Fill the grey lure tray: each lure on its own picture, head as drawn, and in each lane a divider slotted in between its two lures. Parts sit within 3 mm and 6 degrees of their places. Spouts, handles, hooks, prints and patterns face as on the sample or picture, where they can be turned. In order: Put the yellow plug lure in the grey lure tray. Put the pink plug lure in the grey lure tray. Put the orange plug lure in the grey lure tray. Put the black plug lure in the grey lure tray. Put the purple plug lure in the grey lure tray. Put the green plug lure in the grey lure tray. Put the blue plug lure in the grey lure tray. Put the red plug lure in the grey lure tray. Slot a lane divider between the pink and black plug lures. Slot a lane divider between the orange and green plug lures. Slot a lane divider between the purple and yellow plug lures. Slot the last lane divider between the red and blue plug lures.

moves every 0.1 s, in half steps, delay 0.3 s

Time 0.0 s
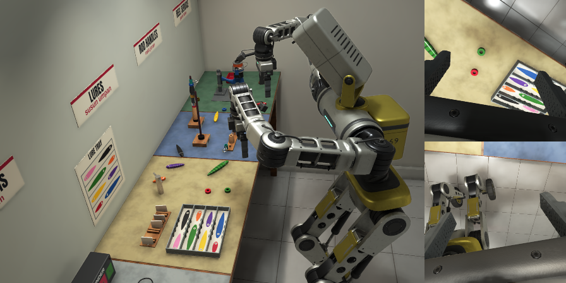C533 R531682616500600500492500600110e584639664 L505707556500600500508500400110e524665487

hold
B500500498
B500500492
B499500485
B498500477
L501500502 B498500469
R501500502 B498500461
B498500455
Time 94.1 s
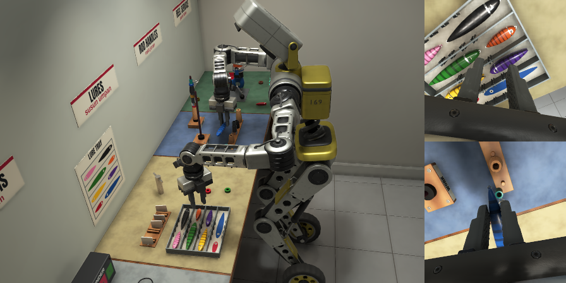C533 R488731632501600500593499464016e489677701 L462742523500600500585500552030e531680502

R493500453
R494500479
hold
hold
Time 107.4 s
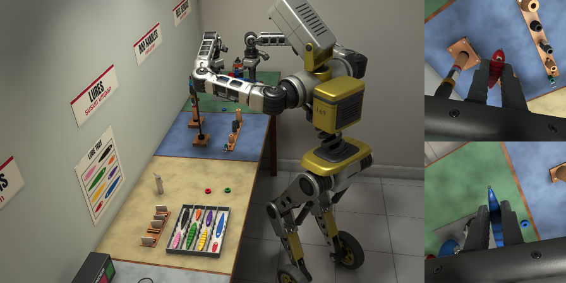C533 R526721719500600500460500409016e598672715 L481706687500600500557500418016e473668618

B439498547
B443498544
B450498539
B460498531
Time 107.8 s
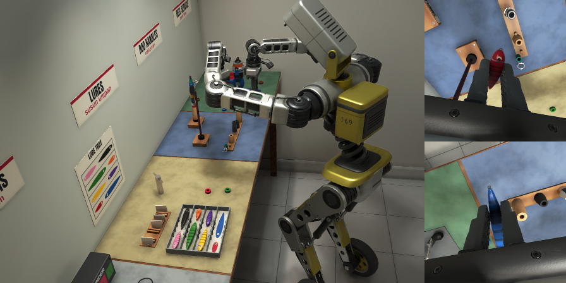C533 R527721688500600500473500404016e599672695 L487705651500600500569500427016e489668581

B473499521
L499502503 B487500510
L500504504 B497500506
R500502504 B501500511
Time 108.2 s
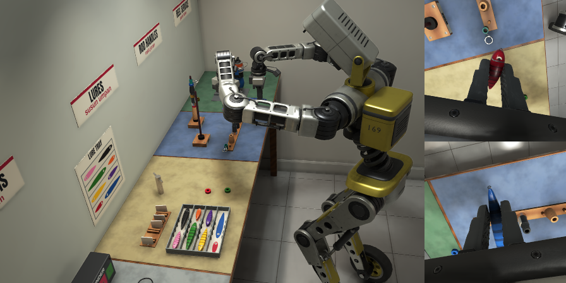C533 R531720666500600500482500402016e601672681 L495705625499600500575501434016e503668557

R501500502 B501500522
R498498496 L498498496 B500500533
B500500543
B500500551
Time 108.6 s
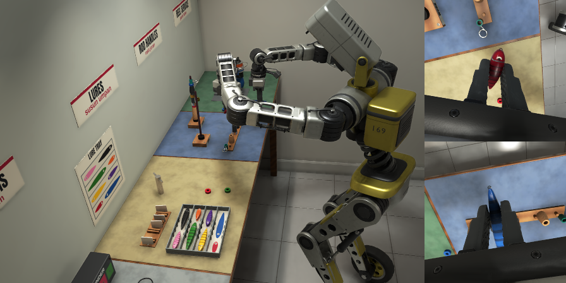C533 R527721663500600500487500401016e598672680 L492706620500600500578500438016e504668553

B499500559
L499500498 B499500567
R499500498 B500500572
B500500576
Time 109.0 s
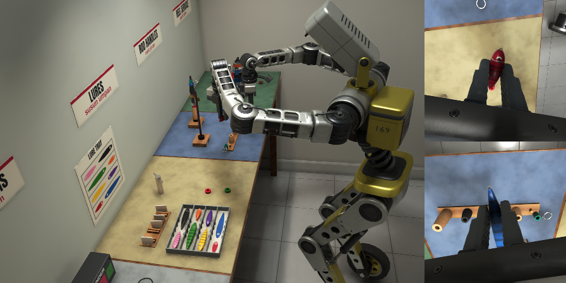C533 R515721649500600500500500400016e583672675 L487706602500600500586500449016e508668535

B500500579
B500500581
B500500581
B500500579
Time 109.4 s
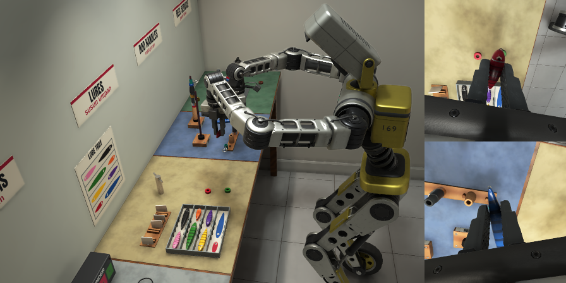C533 R500721619500600500526500403016e561672663 L484706567500600500596500473016e520668511

B500500576
B500500571
B500500565
B500500559
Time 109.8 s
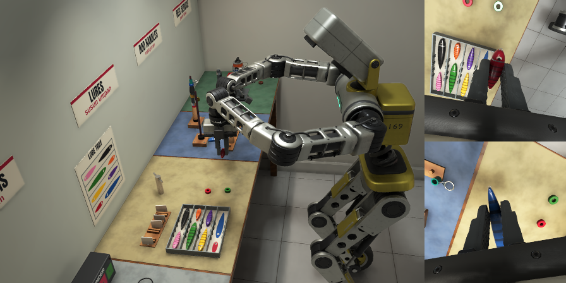C533 R492721590500600500547500412016e541672647 L489706535500600500600500496016e537668489

B500500551
B500500542
R499500502 L499500502 B500500532
B500500522
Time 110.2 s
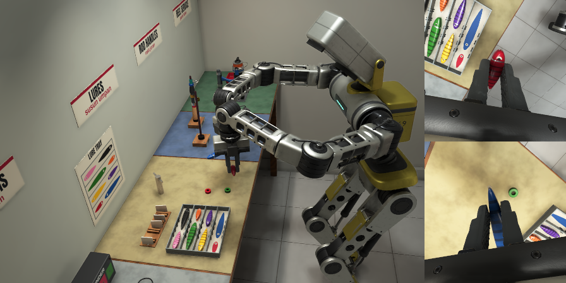C533 R491721568500600500561500421016e529672631 L498706513500600500599500512016e554668475

R501500503 L499500502 B500500511
R501500503 L498500504 B504500502
B514500497
B527500494
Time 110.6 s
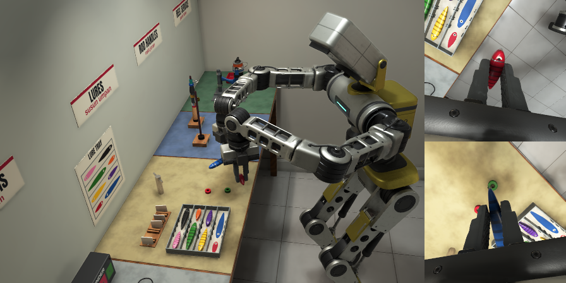C533 R492721561500600500566500425016e526672625 L501706507500600500598500518016e561668470

B539500491
B550500489
B558499487
B563499486
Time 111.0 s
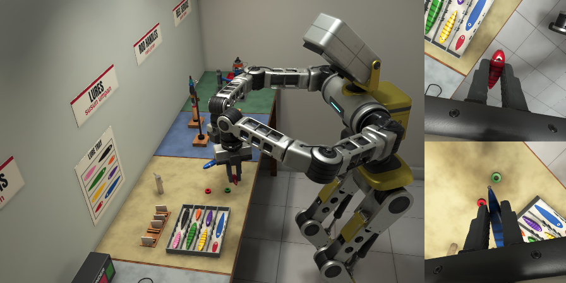C533 R482721561500600500565500424016e516672625 L490705507500600500599500516016e549668470

B564499486
B562499487
B558499487
B551500489
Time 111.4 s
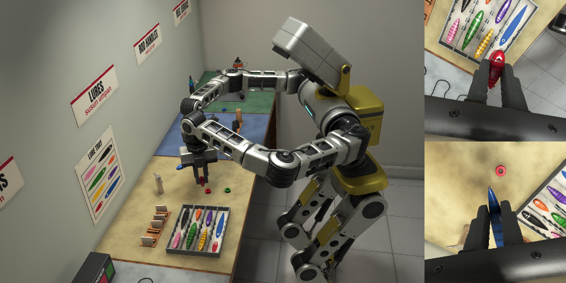C533 R455721563500600500561500421016e493672625 L462706509500600500599500512016e519668469

B541500491
B529500493
B516500496
hold
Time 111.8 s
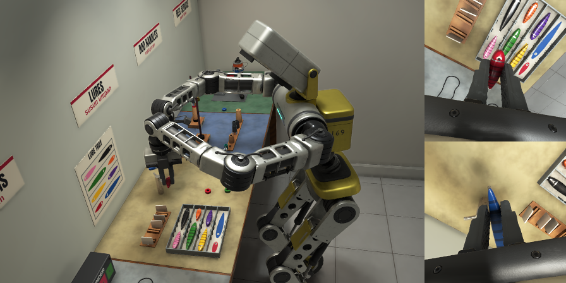C533 R433721565500600500559500419016e472672626 L437706511500600500600500509016e494668469

hold
L503498499
hold
hold
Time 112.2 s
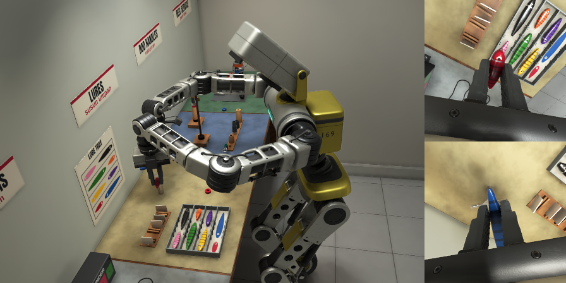C533 R429721566500600500558500419016e469672626 L433706511500600500600500508016e489668469

hold
R514506496500496500500
R528512491500490500500
R552522484500484500500
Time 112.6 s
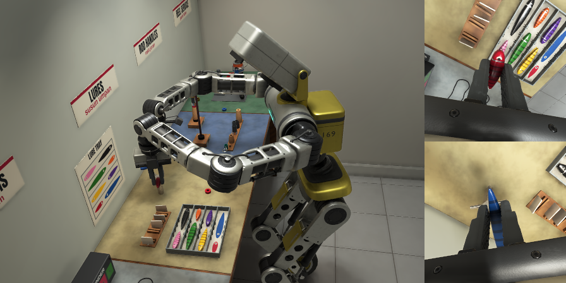C533 R430721566500600500558500419016e469672626 L433705511500600500600500508016e489668469

R572530475500478500500
R584536469500474500500
R586536463500472500500
R586534457501470498500
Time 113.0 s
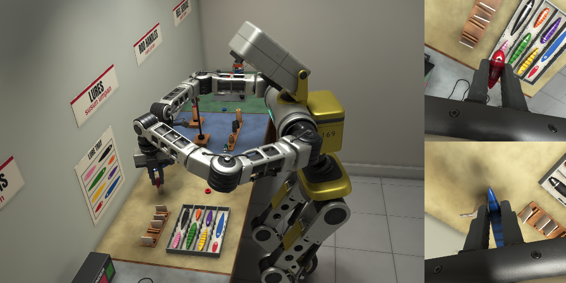C533 R440725562500600500567500426016e469674629 L433705511500600500600500508016e489668469

R585530453501470498500
R582528445500472500500
R576524437498472499500
R567516425498470499500
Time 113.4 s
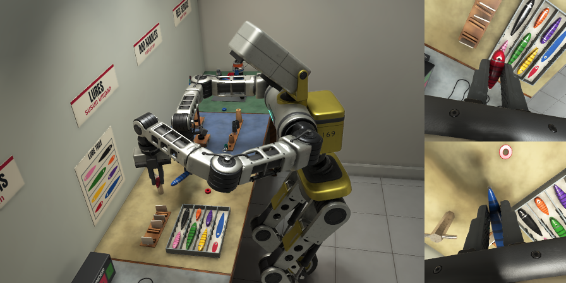C533 R458732554500600500581500442016e468678625 L433706511500600500600500508016e489668469

R557512418500470500500
R550518413500472500500
R543528415500472500500
R533550433498474499500
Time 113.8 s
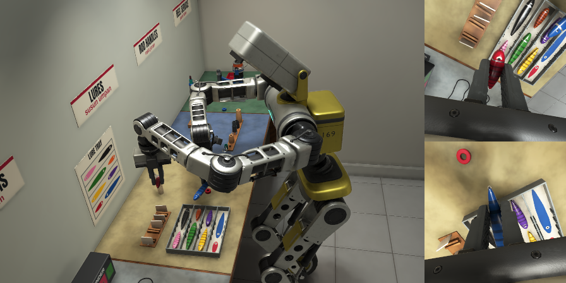C533 R473736538500600500592500461016e469680611 L433705511500600499600500508016e489668469

R522566453498478499500
R511560474498486499500
R503542491
R500520500499498502500
